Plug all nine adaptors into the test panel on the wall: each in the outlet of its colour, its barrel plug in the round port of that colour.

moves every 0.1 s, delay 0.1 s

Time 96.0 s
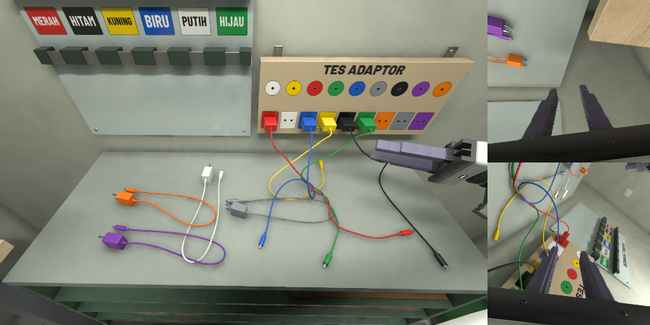C543 R573578343410511541470415458040e630516264 L381574303477571567405500468040e368537189 E484543

R468502468522485486500
R470504471522485487500
R472505474523485488500
R473506476523485488500
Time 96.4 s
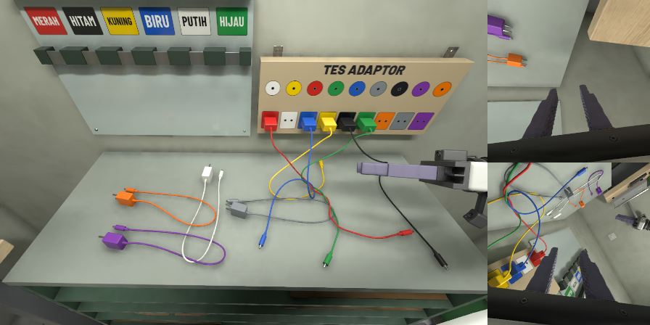C543 R559579329406520527467441426040e629510261 L381574303477571567405500468040e368537189 E484543

R474506478523485489500 L500500499
R477507479524485490500
R479507481524485490500
R480507483524485491500
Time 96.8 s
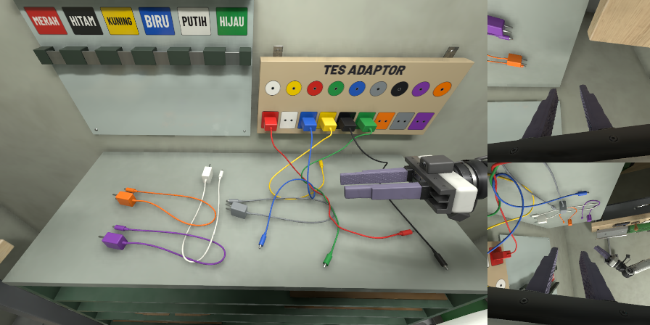C543 R548582318405528514480477405040e629510259 L381574303477571567405500468040e368537189 E484543

R481507484525485491500
R482507486525485492500
R483507488524485492500
R485508490524485493500
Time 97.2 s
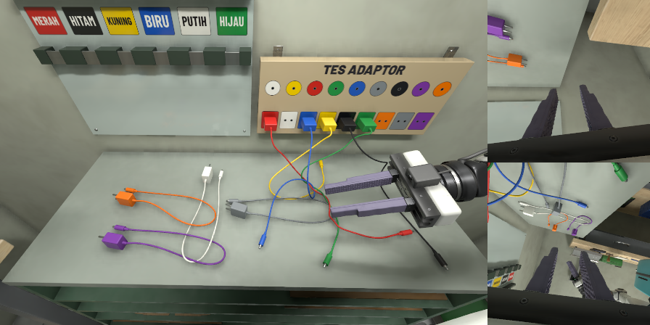C543 R540585311407537504502516401040e630511259 L381574303477571567405500468040e368537189 E484543

R486508492525484494500
R486507494525484494500
R487507496525484494500
R487508498525484494500
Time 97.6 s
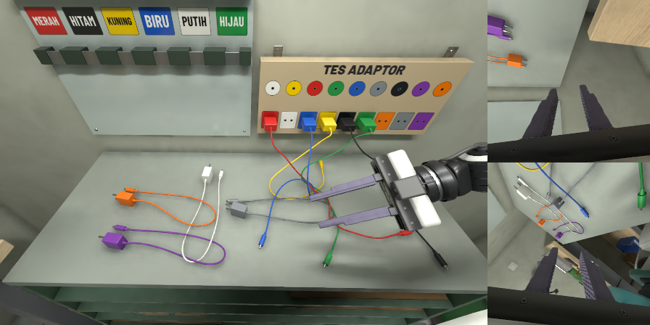C543 R533588308411545498527550418040e631515260 L381574303477571567405500468040e368537189 E484543

R488508499525484495500
R488507501525484496500
R488507503525485496500
R488507505525485495500
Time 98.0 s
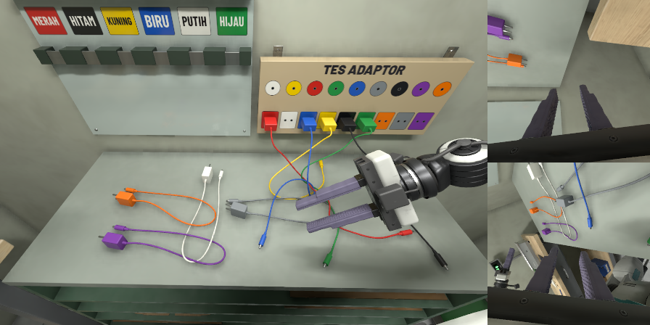C543 R527592307415553495549573452040e631520263 L381574303477571567405500468040e368537189 E484543

R488506507525484495500
R488506508525484496500
R488506510525484496500
R488506511526484496500e498552505
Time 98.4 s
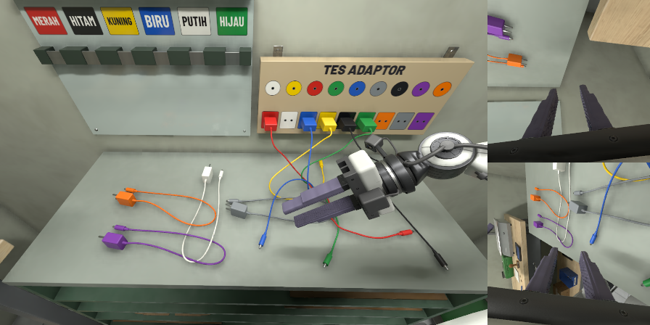C543 R522594310420560497560580496040e632531267 L381574303477571567405500468040e368537189 E484543

R488506514526484496500
R486504514526484496500
R486504515525484496500
R485504515525484496500
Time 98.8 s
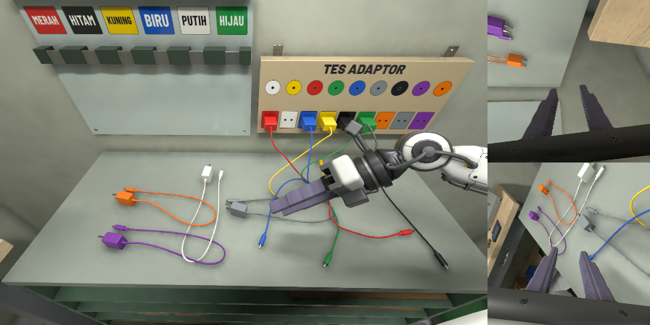C543 R516596315423564502559569541040e629553270 L381573303477571567405500468040e368537189 E484543

R483503516526485496500
R482502517526485496500
R480502517525485496500
R479503517525485496500
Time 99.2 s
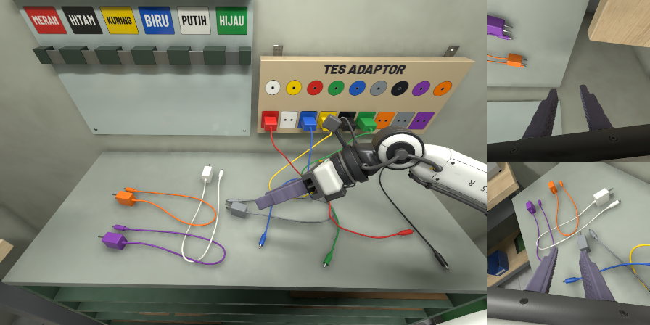C543 R509598322426566509548543577040e622566277 L381573303477571567405500468040e368537189 E484543

R477504516525486496500
R478508513522488497500 L500500501
R481512510517491498500 L500500500
R489516506509495499500 L500500500
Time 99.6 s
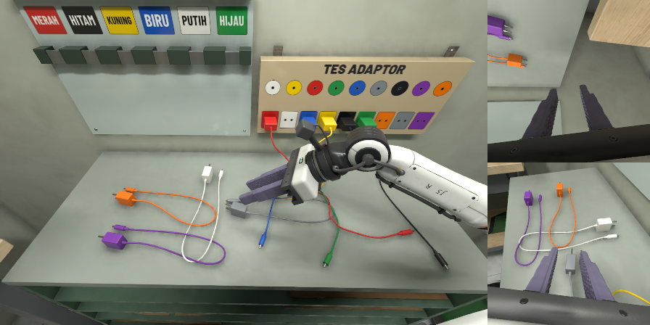C543 R499600329426565518530508595040e613574283 L381573303477571567405500468040e368537189 E484543

R496516501
R500511500500500500500
R500504500
hold
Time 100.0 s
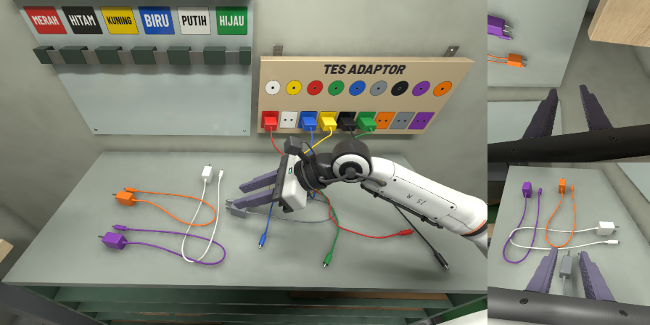C543 R496606330426564519526500597040e611578282 L381573303477571567405500468040e368537189 E484543

hold
R501491500 L503498496499500500500
R505483501501499499500 L506496492497500499500
R518480502504494495500 L510494489495501498500
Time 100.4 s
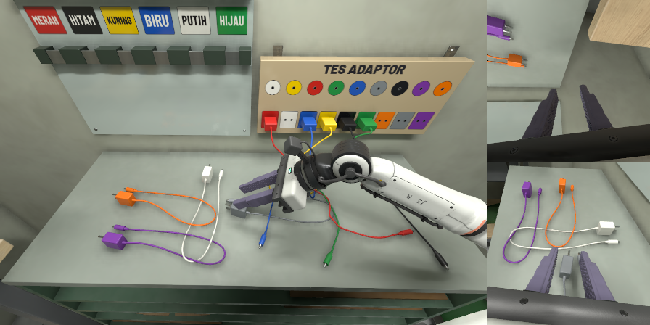C543 R496605330426564519526501597040e611577283 L382573302477571566405500468040e368536189 E484543

R531481503507488491500 L512493489494501498500
R536485504508483488500 L509494491496501499500
R535488504509481487500 L506497494498501499500
R533490504510481486500 L502499497499500500500
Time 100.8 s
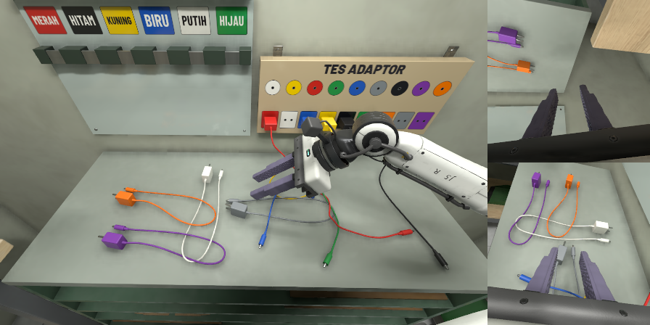C543 R507597332431571514509489599040e615568284 L386570298480576561405500469040e368536190 E484543

R533492504511481486500
R533493504510480486500 L500500500
R533493505510480485500 L501500500
R532493506510481485500
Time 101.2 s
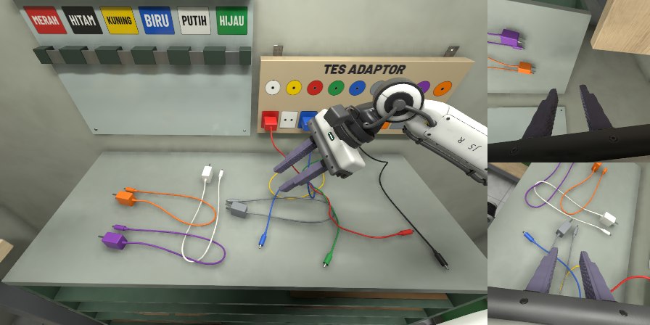C543 R522593333444582508477475594040e617561286 L386570297480577561405500469040e368536190 E484543

R533492506510481486500 L500500500
R535491507510481487500
R536491508510483487500
R533491507508486489500
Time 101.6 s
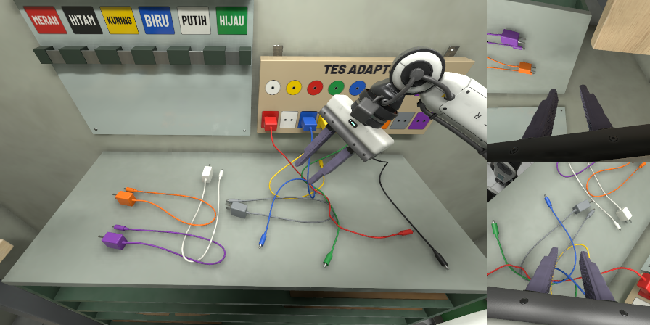C543 R537589336460591508445469578040e618556288 L387570297480577561405500469040e368536190 E484543

R528492506506489492500
R521493505504492494500
R514496503502495496500
R507498502
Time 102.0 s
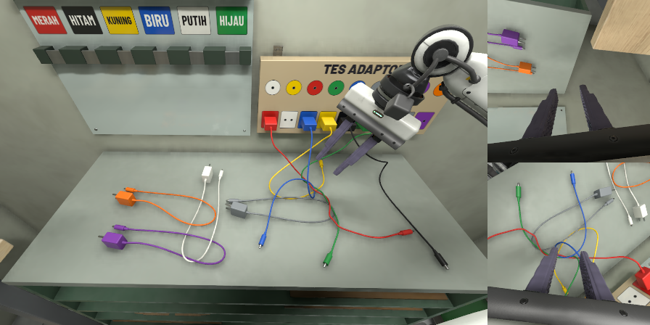C543 R549585339470595511429470563040e620552286 L387570297480577561405500469040e368536190 E484543

hold
R500500500
hold
B500500499
B500500494
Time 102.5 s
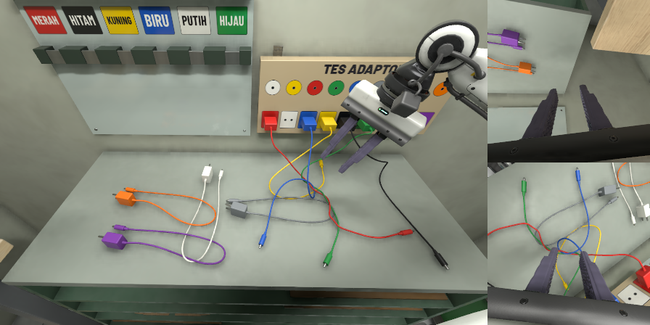C543 R551585340472595511427471562040e621552286 L387570297480577561405500469040e368536190 E484543

B500500485
B500500474
R501500500 B500500463
L501500501 B500500453
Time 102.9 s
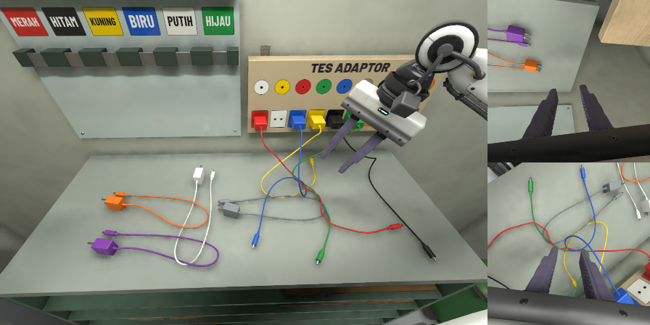C543 R551585340472595511427471562040e620552288 L387570297480577561405500469040e368536188 E484543

B500500445
B500500438
R501500499 B500500432
B500500427
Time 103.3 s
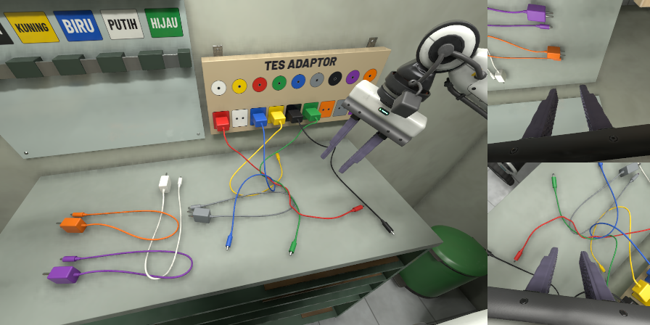C543 R551585340472595511427471562040e619551289 L387570297480577561405500469040e368536187 E484543

B500500423
L501500501 B500500422
B500500422
B500500424
